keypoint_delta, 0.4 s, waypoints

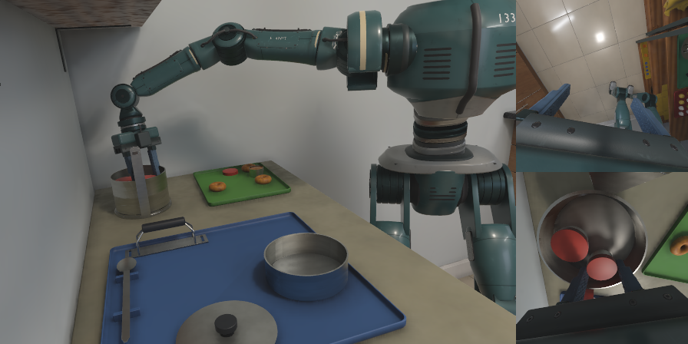R -314 291 937, 14 98 -14, 69 1 72, 51. L 753 147 493, 0 100 0, -98 0 20, 110. Base. Camera 388, -2 30 95, 100 7 0

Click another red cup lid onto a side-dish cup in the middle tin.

R500503500508500508491500491 L500500500 B500500500
